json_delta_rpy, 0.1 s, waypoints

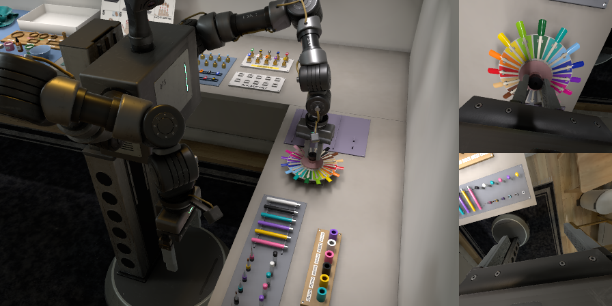R 368 -461 285, 0 0 -100, 0 -100 0, 110. L 524 158 77, 0 0 -100, -100 8 0, 27. Base. Camera 691 -995 1023, -29 72 -63, 94 34 -3

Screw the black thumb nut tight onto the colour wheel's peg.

{"right": {"position": {"x": 0.7, "y": 0.5, "z": -0.1}}, "left": {"rotation": {"roll": -0.3, "pitch": 0.1, "yaw": -54.1}, "grip": 0.20}}
